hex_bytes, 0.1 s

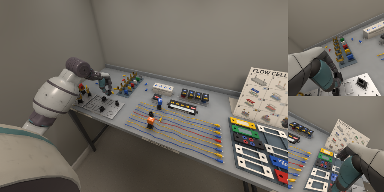R 480 338 184, 0 100 0, 59 0 81, 119, tips 21 -14 152, 30 130 154, 6 130 155. L -243 466 613, 11 99 -3, -26 0 -97, 9, tips 22 -36 153, 24 -76 155, 9 -56 78. Base. Head 36 40. Camera 561, 0 64 77, 100 0 0

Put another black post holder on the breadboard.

80080080080080080000080080080080080080080080080080E84788C7F0801847FFF800800800800800800800800800800800800800800
